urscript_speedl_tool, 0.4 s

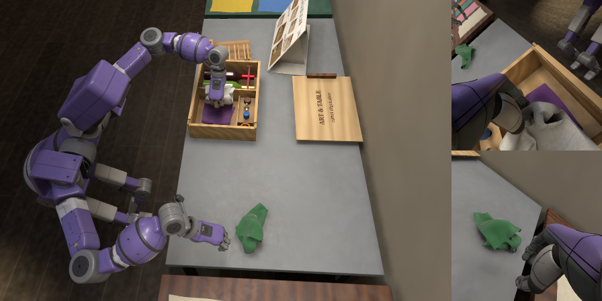R -84 1071 372, 0 100 0, 100 0 -9, 30, tips 15 24 124, 21 69 125, 4 69 125, -12 70 122. L -89 1107 1021, 5 96 27, 17 -28 95, 0, tips 15 -43 122, 21 -58 125, 4 -57 124, -13 -53 121. Base. Camera 1202, -4 83 56, 100 4 0

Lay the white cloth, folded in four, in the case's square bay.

speedl(in_tool([0.000, 0.000, 0.000, 0.00, 0.00, 0.00]), a=5) # right
rq_move(175) # right
set_thumb([0.000, 0.000, 0.000]) # right
set_index([0.000, 0.000, 0.000]) # right
set_middle([0.000, 0.000, 0.000]) # right
set_ring([0.000, 0.000, 0.000]) # right
speedl(in_tool([-0.004, -0.060, 0.022, 0.00, -0.01, 0.03]), a=5) # left
rq_move(253) # left
set_thumb([0.000, 0.000, 0.000]) # left
set_index([0.000, 0.000, 0.000]) # left
set_middle([0.000, 0.000, 0.000]) # left
set_ring([0.000, 0.000, 0.000]) # left
set_base([0.000, 0.000, 0.000])
